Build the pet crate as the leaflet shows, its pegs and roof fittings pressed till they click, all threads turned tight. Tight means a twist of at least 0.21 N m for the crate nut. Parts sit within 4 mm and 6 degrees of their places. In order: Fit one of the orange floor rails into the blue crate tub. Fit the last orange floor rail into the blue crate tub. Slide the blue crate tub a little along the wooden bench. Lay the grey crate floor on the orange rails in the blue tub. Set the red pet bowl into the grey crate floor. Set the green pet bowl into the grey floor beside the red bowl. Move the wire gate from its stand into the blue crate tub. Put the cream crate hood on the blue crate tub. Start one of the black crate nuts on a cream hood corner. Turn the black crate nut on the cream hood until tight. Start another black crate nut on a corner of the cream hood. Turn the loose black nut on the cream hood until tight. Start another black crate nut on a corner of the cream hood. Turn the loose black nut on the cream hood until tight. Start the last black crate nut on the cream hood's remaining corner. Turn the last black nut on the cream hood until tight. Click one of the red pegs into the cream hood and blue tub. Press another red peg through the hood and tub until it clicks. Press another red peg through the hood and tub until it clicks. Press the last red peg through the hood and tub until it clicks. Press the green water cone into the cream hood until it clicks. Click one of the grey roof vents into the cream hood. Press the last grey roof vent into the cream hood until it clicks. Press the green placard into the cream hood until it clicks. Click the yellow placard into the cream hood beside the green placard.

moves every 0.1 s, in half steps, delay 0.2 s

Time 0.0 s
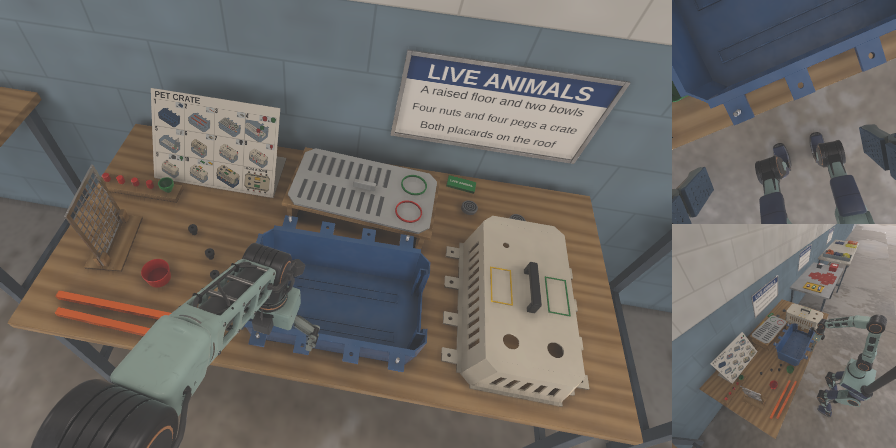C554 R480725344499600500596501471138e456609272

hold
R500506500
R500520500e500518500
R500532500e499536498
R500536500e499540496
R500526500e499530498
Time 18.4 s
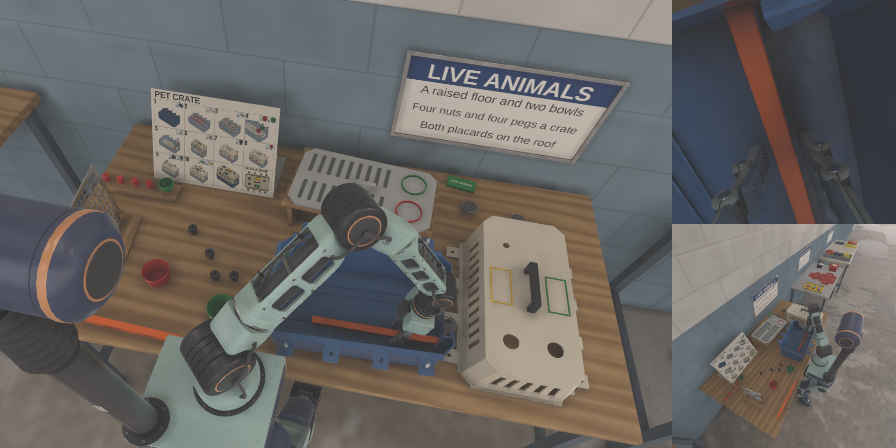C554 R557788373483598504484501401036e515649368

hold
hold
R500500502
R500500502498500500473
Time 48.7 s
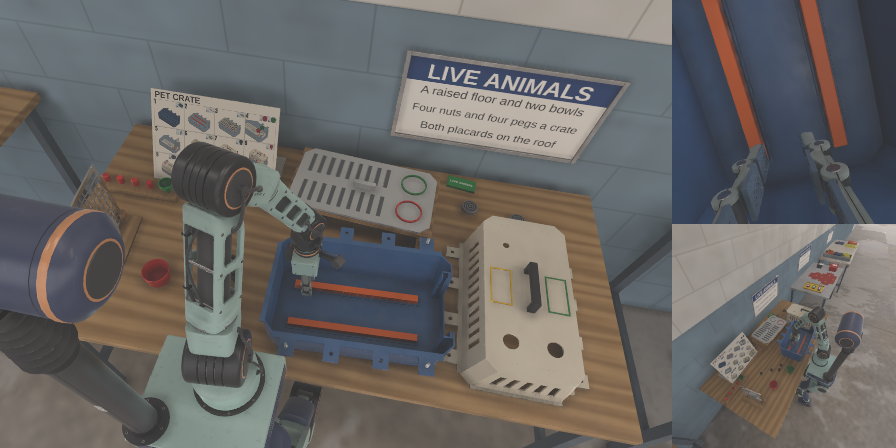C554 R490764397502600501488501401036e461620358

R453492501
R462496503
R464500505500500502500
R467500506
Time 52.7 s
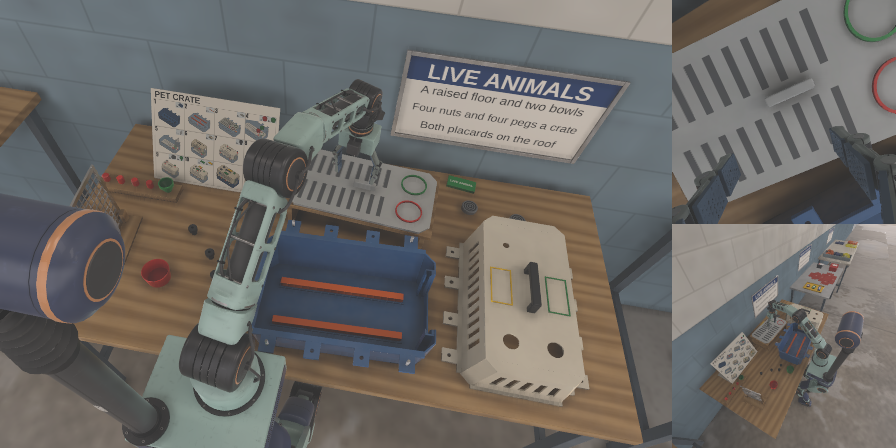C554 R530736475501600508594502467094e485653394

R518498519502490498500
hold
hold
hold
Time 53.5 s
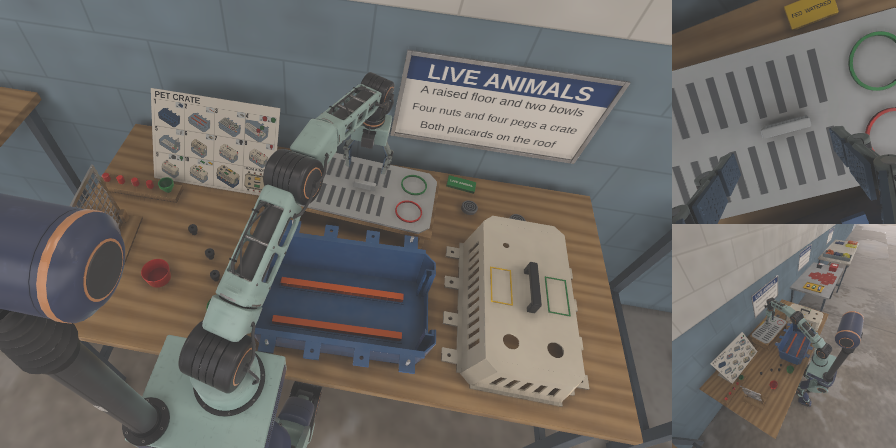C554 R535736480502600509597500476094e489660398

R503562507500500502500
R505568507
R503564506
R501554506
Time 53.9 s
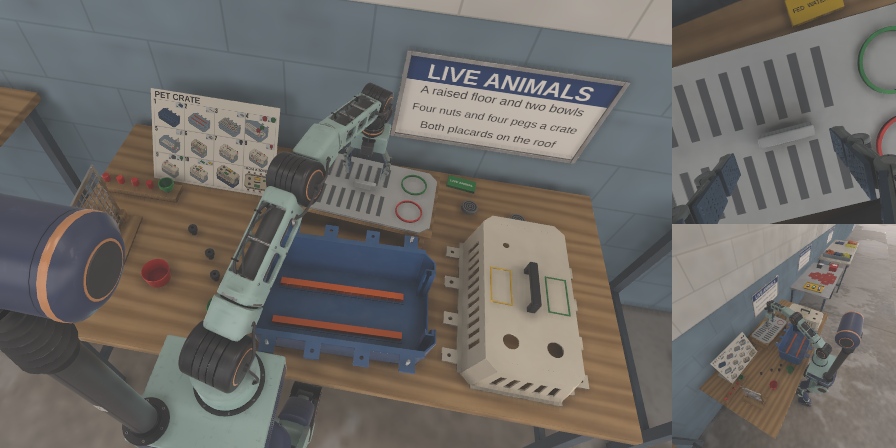C554 R535748481501600509597501475094e490665400

R501540504
R502528502
R500514500
hold
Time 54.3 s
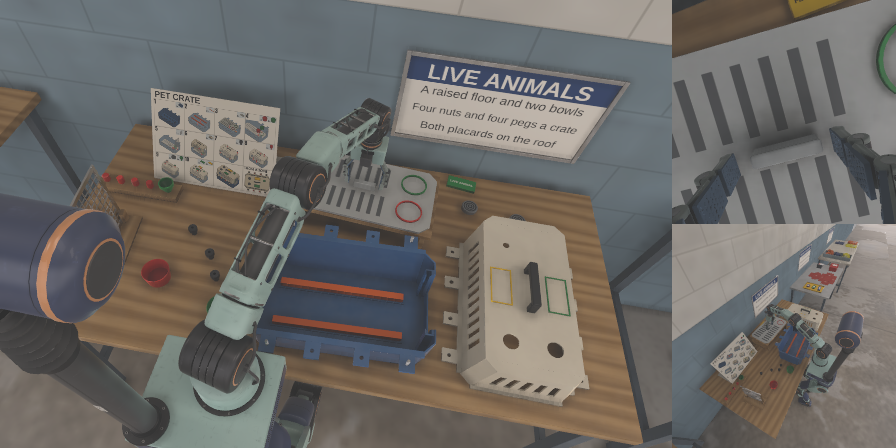C554 R536758482501600509597501475094e491669401

hold
hold
R500500500500500500464
hold
hold
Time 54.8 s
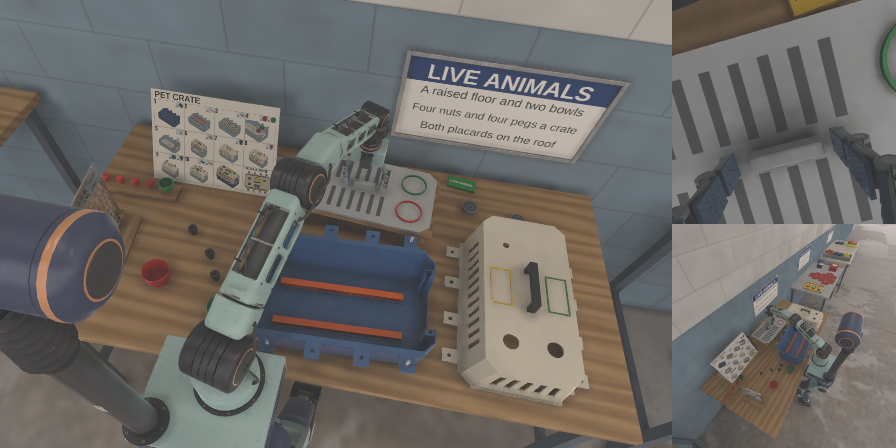C554 R535758482501600509597501475094e491669401

hold
hold
hold
hold
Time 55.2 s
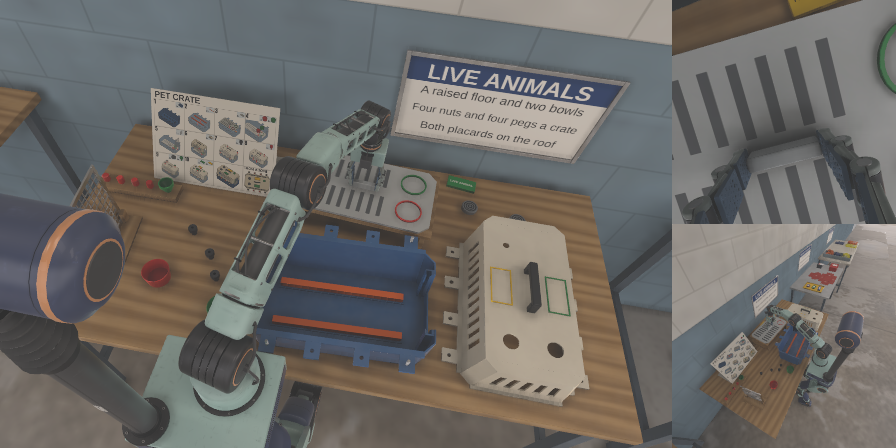C554 R536758482501600509597501475069e491669401

hold
R500476500
R499452496
R498430476e482448481
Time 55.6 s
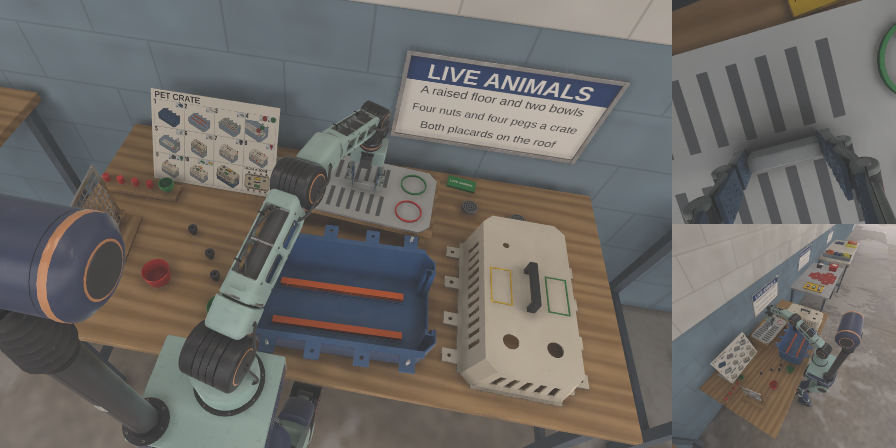C554 R536758482501600509597501475069e491668401

R493426450500498500500
R487430429500496500500
R483442410500496500500
R481458398500496500500
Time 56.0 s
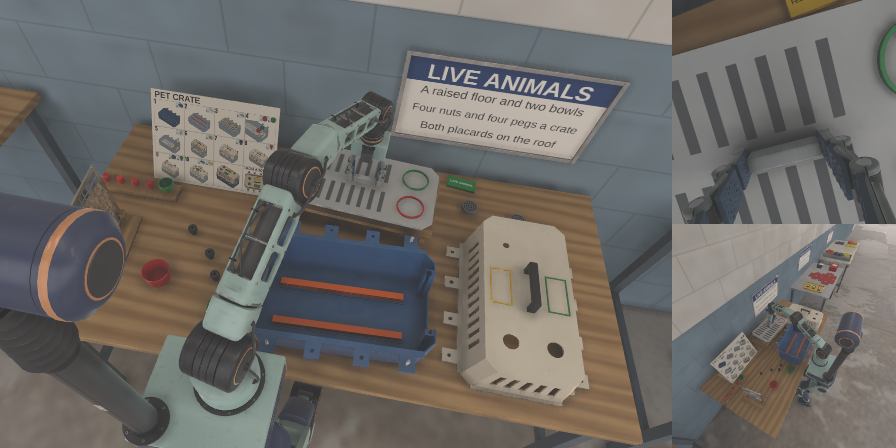C554 R534744475501599510597501477069e486652394

R480470394498494500500
R480480394
R480484392496496501500
R479488390498496500500
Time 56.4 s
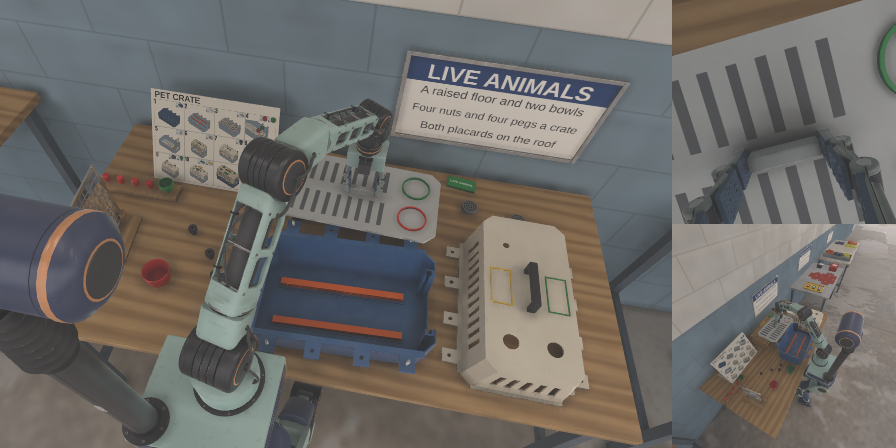C554 R530736452501599511598501481069e480633376

R480494392498496500500
R479500390498496502500
R478506392496496503500
R478514394498496500500
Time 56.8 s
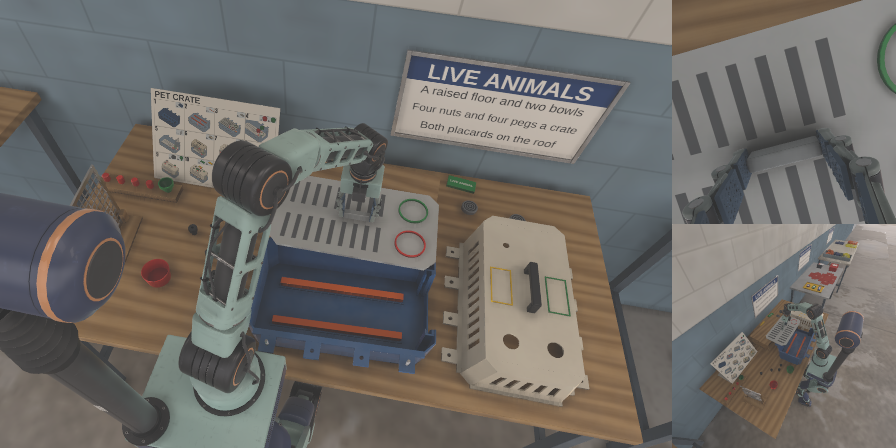C554 R525735428501599511599500484069e474622359

R477522399498496500500
R477530400498496500500
R479534410
R483528430
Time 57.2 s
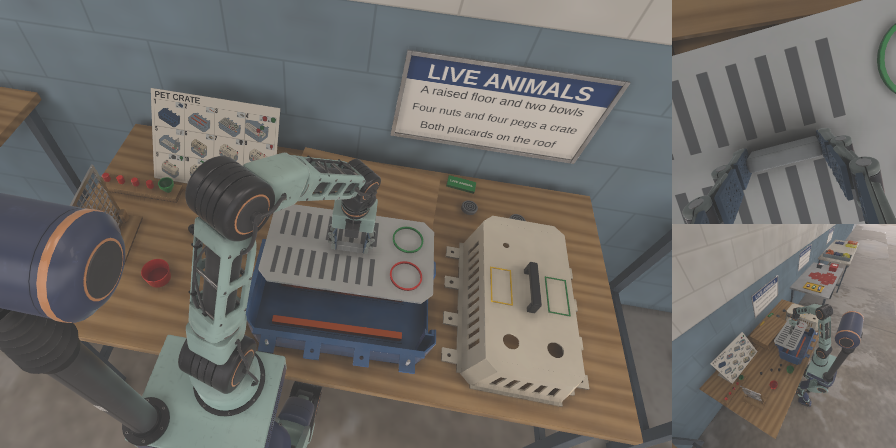C554 R521739405501599511599500487069e470617346

R489520453
R494510479
R499500494
hold
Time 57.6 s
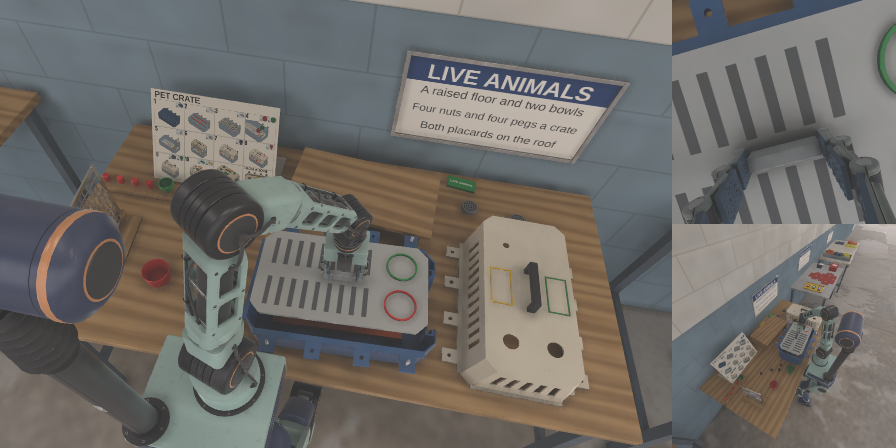C554 R517745391501599510599500487069e469616341

hold
R498520500
R496544503
R498562502
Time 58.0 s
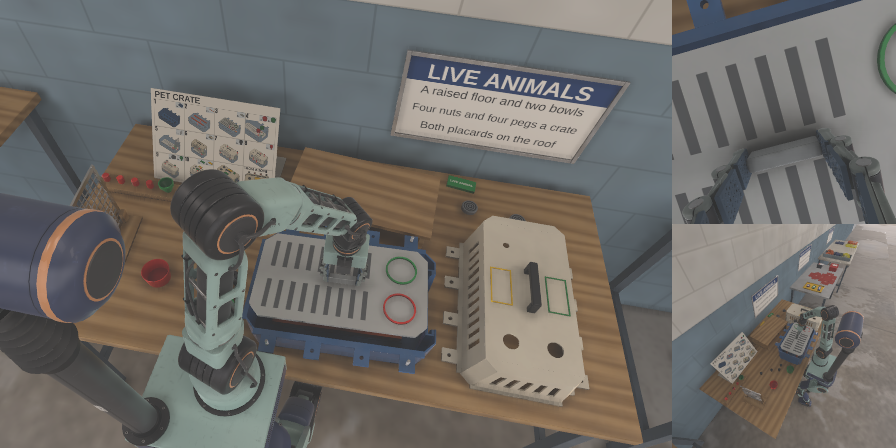C554 R517746391501599510599500487069e469616342

R498572500
R498578500
R498578500
R500572500
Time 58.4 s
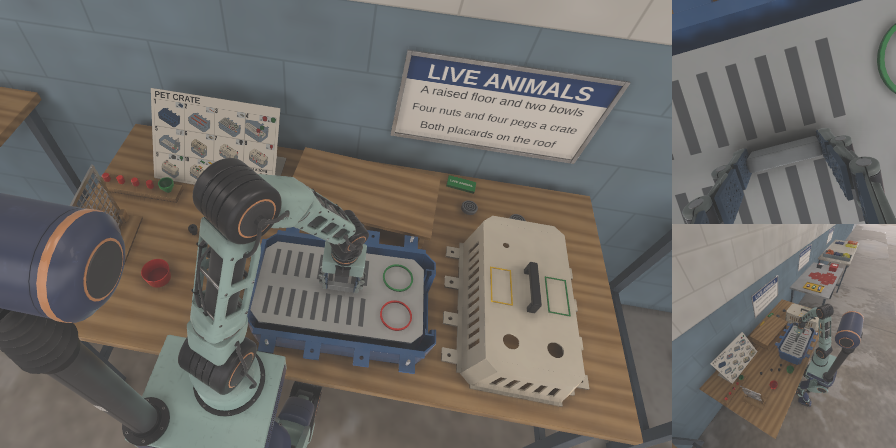C554 R517761392501600510599500487069e477621354

R500560500
R500544500
R500530500
R500522500
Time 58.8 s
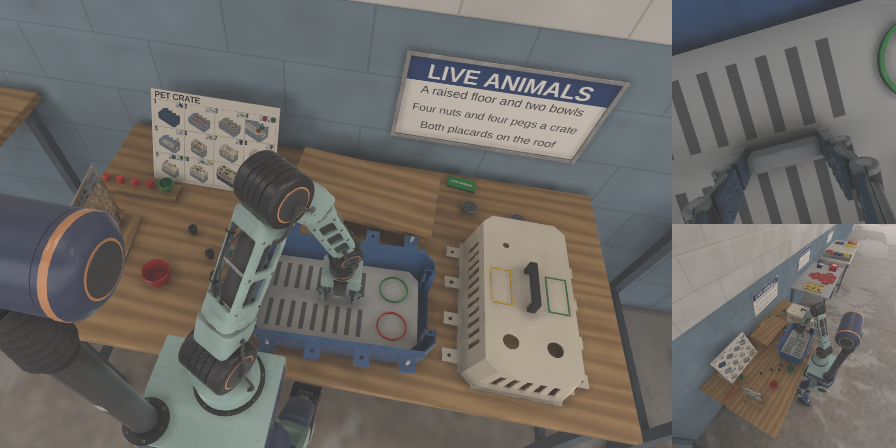C554 R517777392501600509599500487069e488628362

R498518500
R498510500
hold
hold
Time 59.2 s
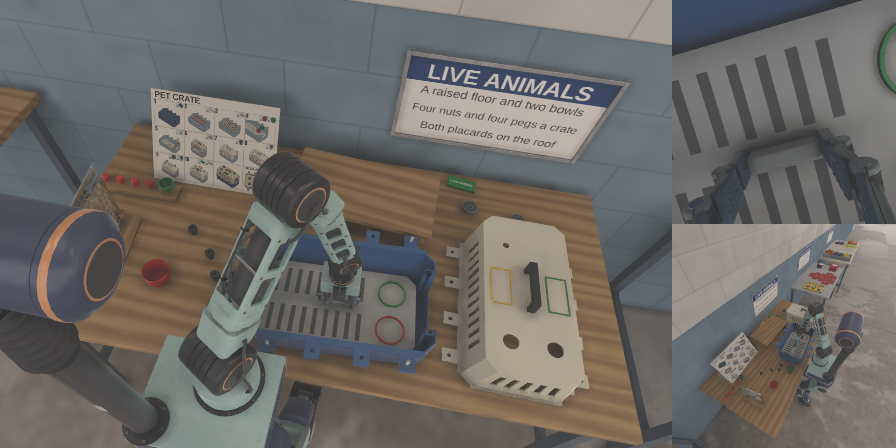C554 R517782392501600510599500487069e491630364

hold
hold
R500502498
hold
hold
R500502500
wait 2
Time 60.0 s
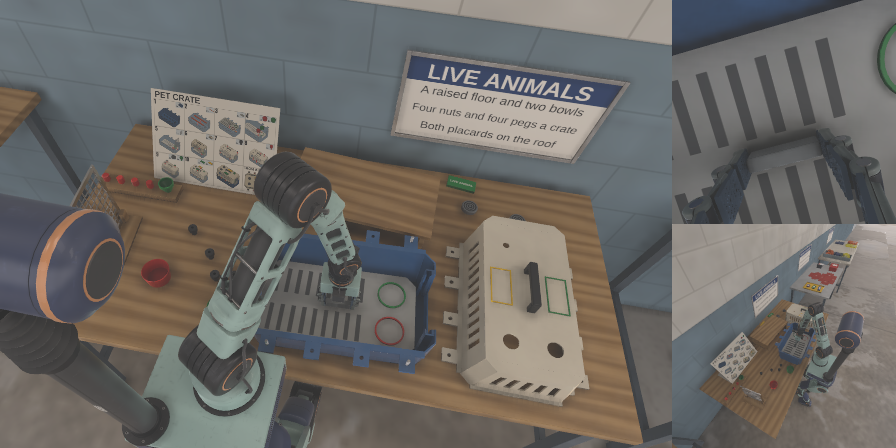C554 R517782392501600509599500487069e491630365

R500500500
R502498500
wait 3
R500500500500500502520
hold
hold
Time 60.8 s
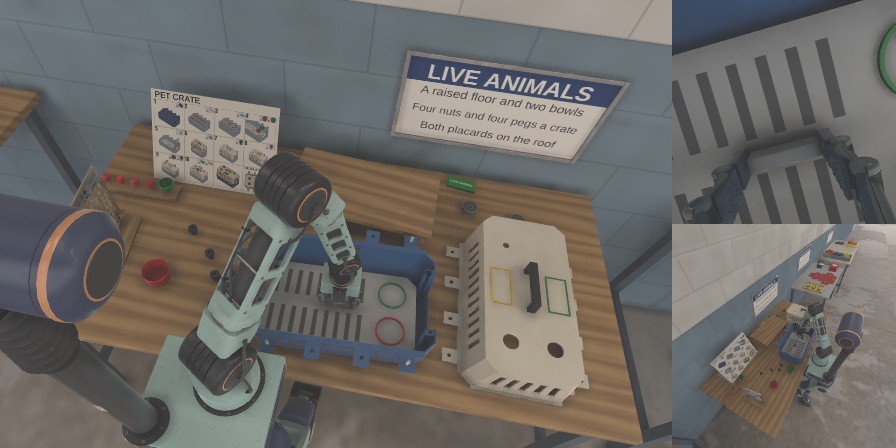C554 R517782391501600509599500487069e491630365

hold
hold
hold
hold
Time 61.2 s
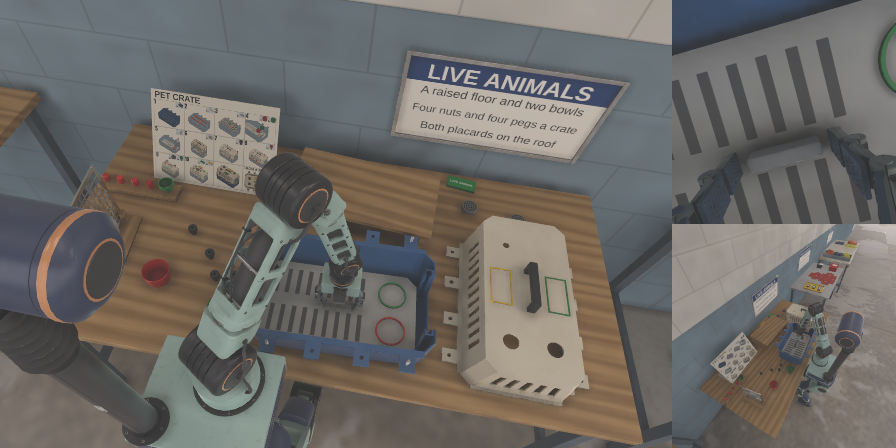C554 R517782391501600509599501487089e492630364

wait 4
R500498500
hold
hold
hold
R500478500
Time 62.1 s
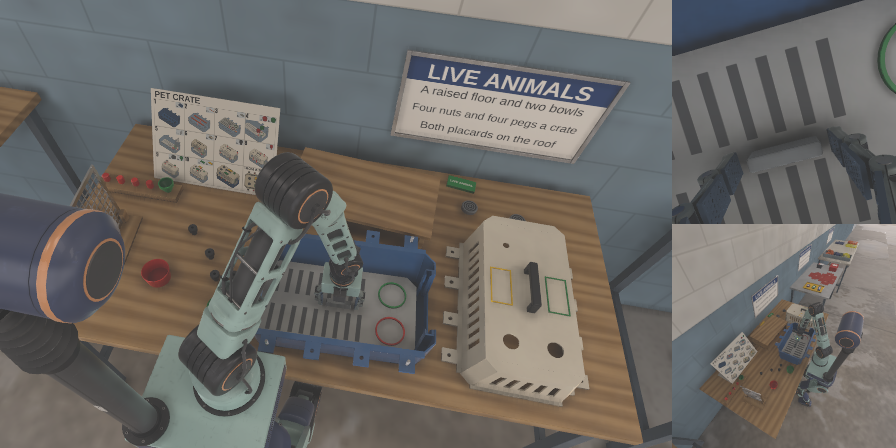C554 R517782391501600509599501487089e492630364

R498454500
R491440504500498498500
R479438508500494498500
R456436516498484498500
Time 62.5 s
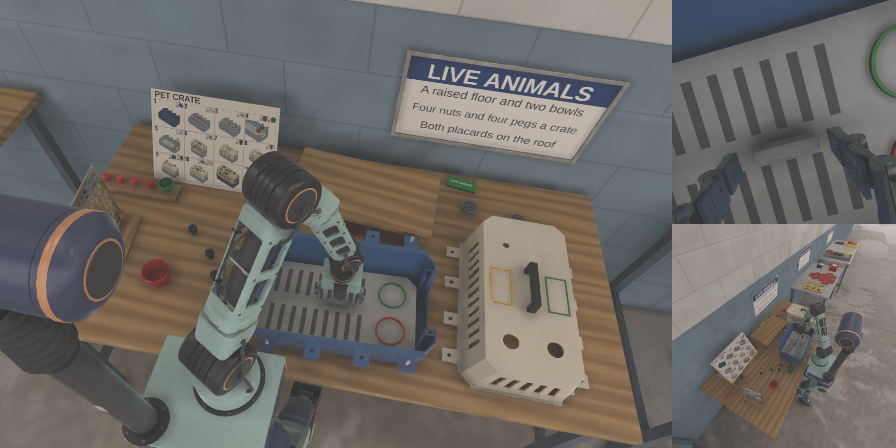C554 R516773392501600510599500488089e484625360

R435436524495474497500
R422442531495470495500
R416450532495468495503
R412458531495468495500
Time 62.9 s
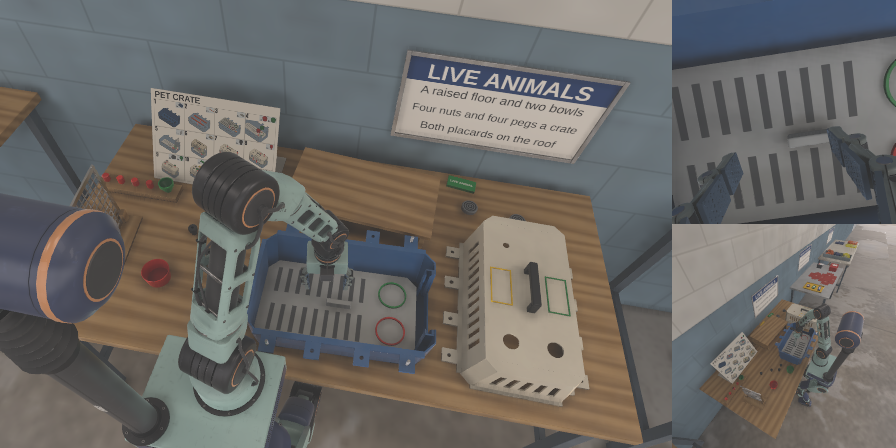C554 R503759397503600508600497505089e469618351

R408464529495468495500
R404470528493468497500
R402474529493470497500
R402480529495470497500
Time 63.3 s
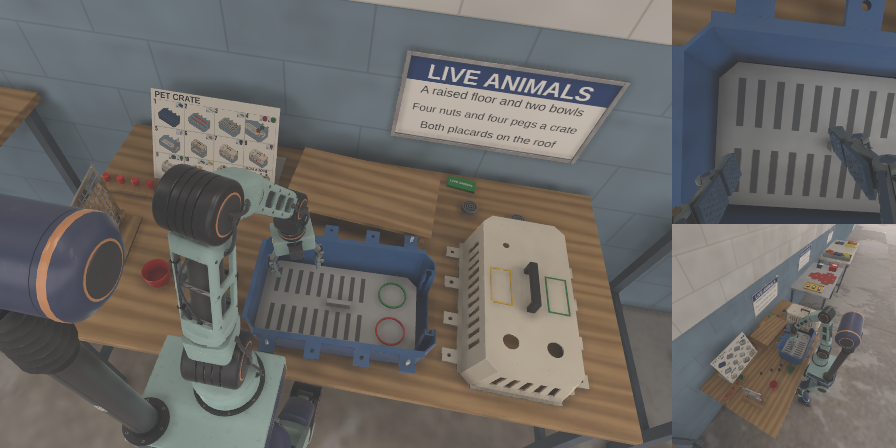C554 R483751403505600504595494530092e461616344

R401486525496468499503
R400494523494468499500
R400500521494470499503
R395506518494470499500
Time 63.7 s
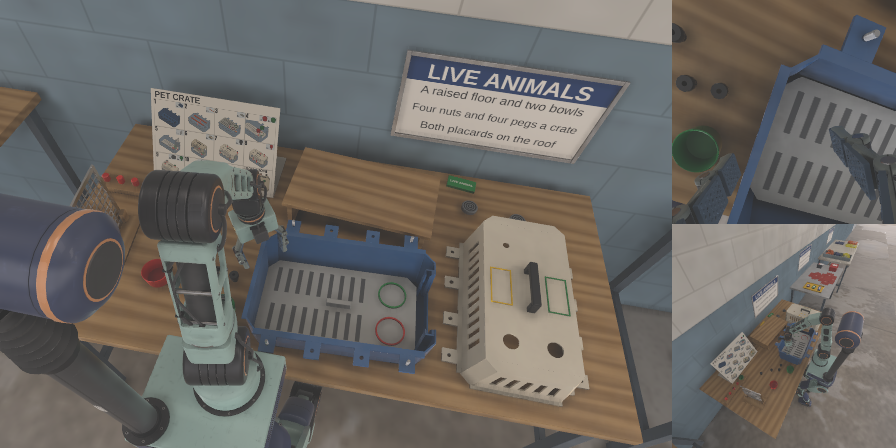C554 R461747409508600502585493552095e456616345

R395510516494468499500
R399514513494468499500
R399518513494470499500
R398522511494470499503e457520543
